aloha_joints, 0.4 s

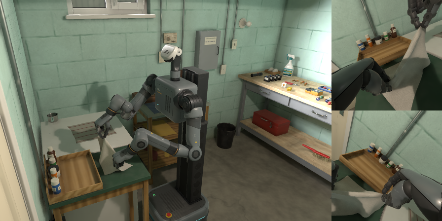R joints 41 13 -41 112 8 -106 55, 548 15 153, 3 1 -100, 100 1 3, 0, tips 17 38 122, 24 54 123, 6 45 64, -14 43 56. L joints 1 17 -9 125 26 -81 23, 515 170 38, -3 -34 -94, -99 10 0, 0, tips 15 -37 125, 24 -49 124, 6 -44 70, -13 -40 62. Torso joints 648. Base. Camera 871 1272 886, -47 -78 -41, -86 51 1
[0.021, 0.291, -0.157, 2.185, 0.460, -1.416, 0.393, 0.00, 0.015, -0.037, 0.125, 0.024, -0.049, 0.124, 0.006, -0.044, 0.070, -0.013, -0.040, 0.062, 0.708, 0.220, -0.722, 1.948, 0.135, -1.846, 0.956, 0.00, 0.017, 0.038, 0.122, 0.024, 0.054, 0.123, 0.006, 0.045, 0.064, -0.014, 0.043, 0.056, 0.648, 0.000, 0.000, 0.000]

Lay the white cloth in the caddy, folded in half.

[0.132, 0.342, -0.169, 2.199, 0.419, -1.521, 0.415, 0.00, 0.018, -0.053, 0.120, 0.023, -0.037, 0.119, 0.006, -0.044, 0.065, -0.013, -0.041, 0.058, 0.708, 0.220, -0.722, 1.948, 0.135, -1.846, 0.956, 0.00, 0.018, 0.045, 0.120, 0.024, 0.049, 0.122, 0.006, 0.045, 0.064, -0.013, 0.042, 0.056, 0.648, 0.000, 0.000, 0.000]
